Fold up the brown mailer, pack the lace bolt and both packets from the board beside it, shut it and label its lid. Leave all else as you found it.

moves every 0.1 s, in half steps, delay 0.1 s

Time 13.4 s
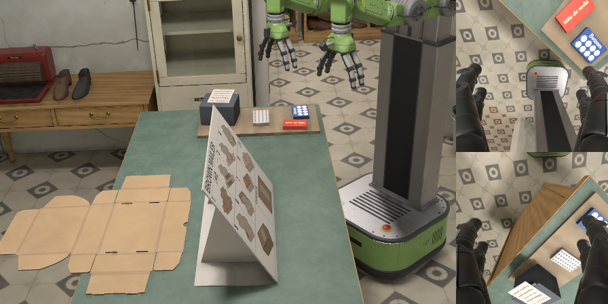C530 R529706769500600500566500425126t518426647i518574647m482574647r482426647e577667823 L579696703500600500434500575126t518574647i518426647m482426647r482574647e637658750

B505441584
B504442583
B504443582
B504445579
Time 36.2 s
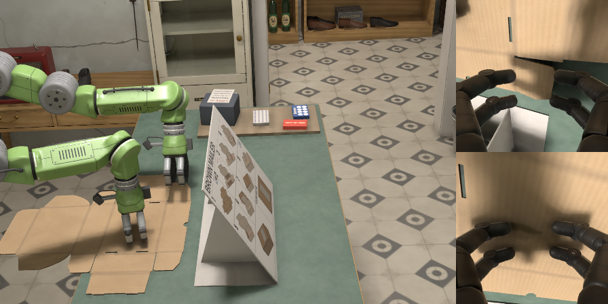C530 R424743571501600501479499598045t518469631i518530631m482530631r482469630e353669545 L449734615500593462502538593040t518531631i518475629m482475629r482530630e374666632

R496528496502498502500i500503502m500503501 L501468468476500500500t500499500i500497501m500497501r500499500
Rt500498503 L501474464486500502500t500499500i500497501m500497501
L501484456496500502500i500497501m500497501r500501501
Ri500503502m500503501 L501496450504500500500t500500501
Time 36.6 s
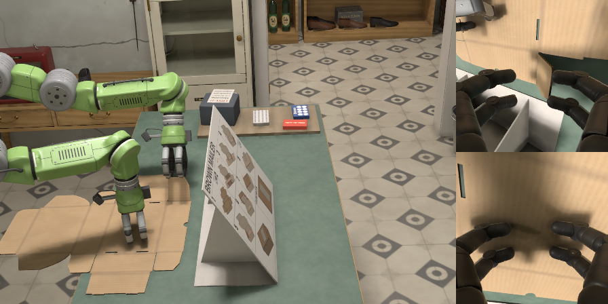C530 R424744571501600501478499598045t518469630i518530630m482530631r482469630e353669545 L449726609499587451502549587040t518529629i518473630m482473630r482528629e374665632

Ri500503502 L499506442508502500500i500498500m500498500
Rt501498503i500504502 L497514438510500502500t500502502r500503502
L499524436510500502500
L499534442510500502500i500499500
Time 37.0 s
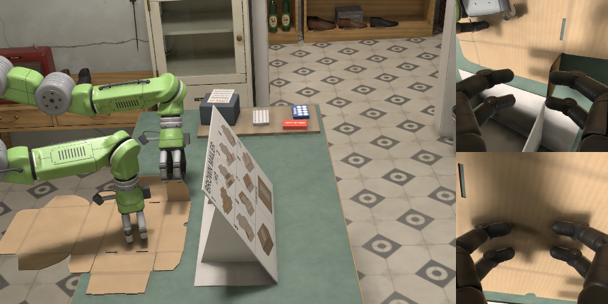C530 R424744571501600501478499598045t518470631i518531630m482531631r482469630e353669545 L449726598500591458502542591041t518528629i518471630m482471630r482527629e373666624

Rt500497503 L501528450508500500500t500502501i500498500m500498500r500503501
L499534458
Rt500496503 L499538466502500500500
Rm500501501r500494504 L502534478
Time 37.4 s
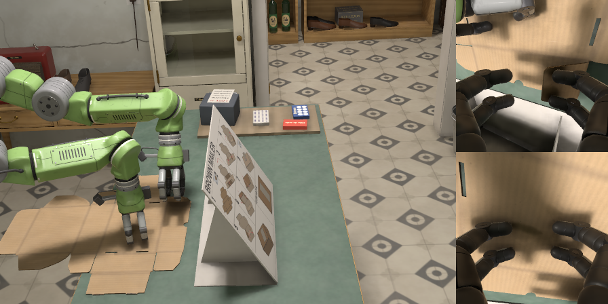C530 R425744571501600501478499597045t519470631i518531630m482532631r482469630e353669545 L448733587499592462502538592046t518531631i518469630m482469630r482531630e374666619

L502528486
Ri500503503 L502520492
Rt499495503 L500512496
Rm500501501 L500506498
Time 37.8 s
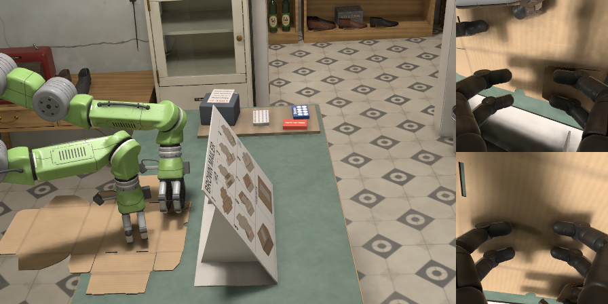C530 R425744571501600501478499597045t519470631i518531630m482532631r482469630e353669545 L448738585499593462502538593046t518531631i518469630m482469630r482531631e375666618

hold
Rm500501501
hold
hold
Rt500496503 L502482506
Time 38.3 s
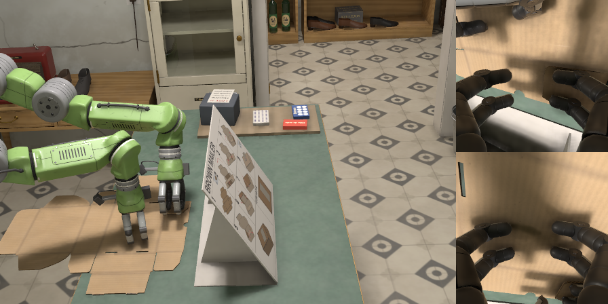C530 R425744571501600501478499598046t518469631i518531630m482531631r482469630e353669545 L448739585499593462502538593046t518531631i518469630m482469630r482531631e374666618

Rm500500501r500494504 L502462514
L503454530
L501456544
L503466552
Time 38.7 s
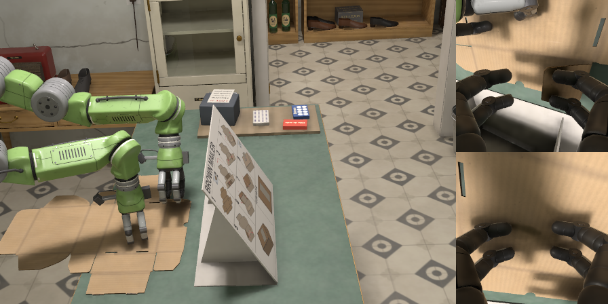C530 R425743571501600501478499597046t518469631i518531631m482531631r482469630e353669545 L448729591499593462502538593046t518531631i518469630m482469630r482531631e373667621

Rt501495503 L503476558
L503478566
L495480570502500500500
Rt500496503i500504503m500501500 L463490557506500500500
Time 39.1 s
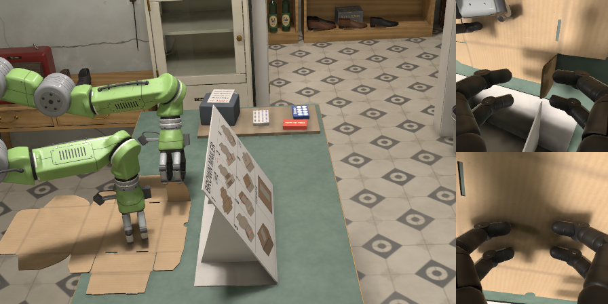C530 R425743571501600501478499597046t519469631i518531630m482531631r482468630e353669545 L448724605500593463502537593046t518531631i518469630m482469630r482531631e372666627

L427502539510500502500
Rr500495504 L408512528510502502500
Ri500505503 L408516524510502502500
L408520520510500502500
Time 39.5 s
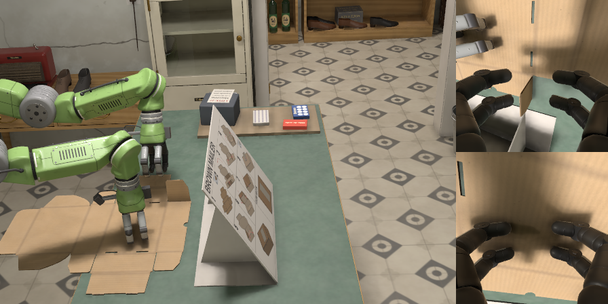C530 R425743571501600501478499597046t519469631i518531630m482531631r482468630e353669545 L430725613500595469502531595046t518531631i518469630m482469630r482531631e355678629

Rm500499500 L408524518508500502500
Rm500499500r500495504 L406528516508502504500
Rt499496503 L408528514508502504500
L408528514508500502500
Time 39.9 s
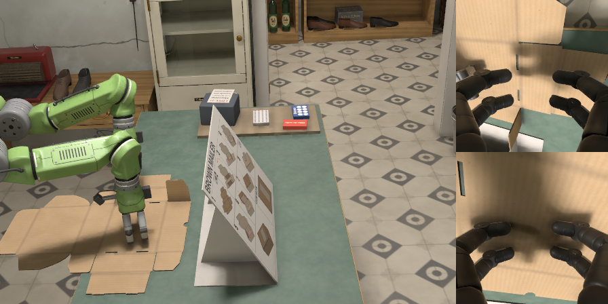C530 R425744571501600501478499597046t519469631i518531630m482531631r482468630e353669545 L410730617500597475502525597046t518531631i518469630m482469630r482531631e335685628

L414530514508500502500
L446540507
Rt500497503 L482546500
L500538500
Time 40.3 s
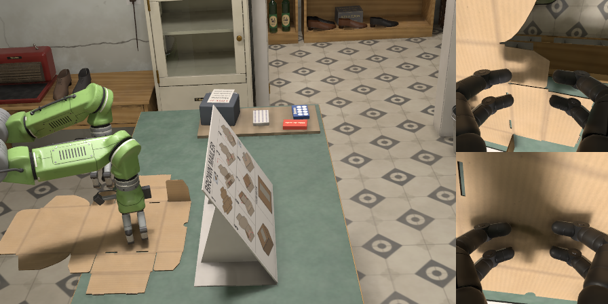C530 R425743571501600501478499598046t518469631i518531630m482531631r482469630e353669545 L398738620500598479502521598046t518531631i518469630m482469630r482531631e323690628

Ri500505503 L504522500502500502500
Rr500495504 L502510498
hold
hold
